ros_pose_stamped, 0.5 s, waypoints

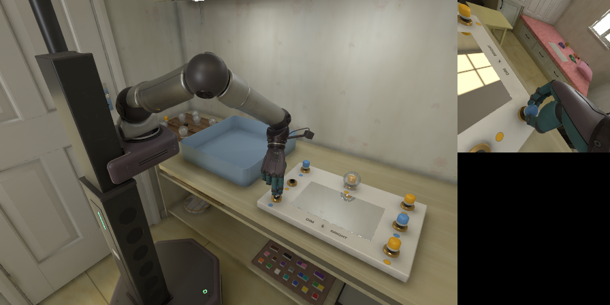R 283 -417 77, 1 0 -100, -90 -44 -1, 17, tips 15 29 124, 23 60 125, 6 62 125, -10 43 56, -22 42 51. Base. Camera -306 -753 606, 63 60 -49, 66 -75 -5
pose: {position: {x: 0.2827, y: -0.4173, z: 0.0775}, orientation: {x: -0.849, y: 0.529, z: -0.007, w: 0.002}}
gripper: {position: 0.0173}
thumb: {thumb_x: 0.0150, thumb_y: 0.0288, thumb_z: 0.1241}
index: {index_x: 0.0234, index_y: 0.0600, index_z: 0.1253}
middle: {middle_x: 0.0056, middle_y: 0.0622, middle_z: 0.1249}
ring: {ring_x: -0.0098, ring_y: 0.0429, ring_z: 0.0555}
little: {little_x: -0.0217, little_y: 0.0415, little_z: 0.0508}
base: {forward: 0.0000, left: 0.0000, turn_left: 0.000}

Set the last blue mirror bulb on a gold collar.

pose: {position: {x: 0.2808, y: -0.4151, z: 0.0753}, orientation: {x: -0.387, y: 0.922, z: 0.001, w: 0.000}}
gripper: {position: 0.0027}
thumb: {thumb_x: 0.0171, thumb_y: 0.0499, thumb_z: 0.1171}
index: {index_x: 0.0218, index_y: 0.0507, index_z: 0.1222}
middle: {middle_x: 0.0055, middle_y: 0.0529, middle_z: 0.1213}
ring: {ring_x: -0.0099, ring_y: 0.0431, ring_z: 0.0552}
little: {little_x: -0.0210, little_y: 0.0407, little_z: 0.0516}
